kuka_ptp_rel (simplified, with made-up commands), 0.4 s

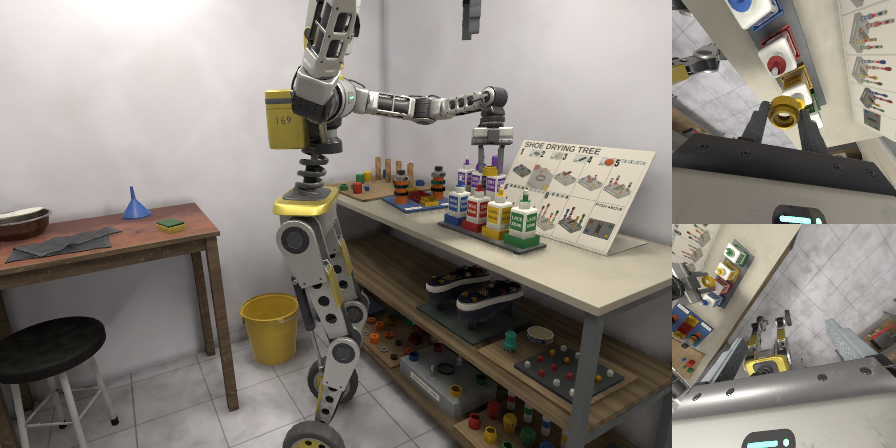R joints 158 28 -135 74 -36 106 -151, 407 -225 1345, 0 0 -100, 0 -100 0, 110. L joints 77 20 -72 76 -97 91 140, 516 52 992, -2 -20 -98, 100 -6 -1, 40. Torso joints 461. Base. Camera 281 -1269 1231, -17 94 -30, 99 17 -4

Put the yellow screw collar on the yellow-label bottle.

L: PTP_REL {A1 0.50, A2 -7.25, A3 -0.95, A4 -10.92, A5 -1.62, A6 -2.48, A7 -0.06}
L: GRIP(34.2)
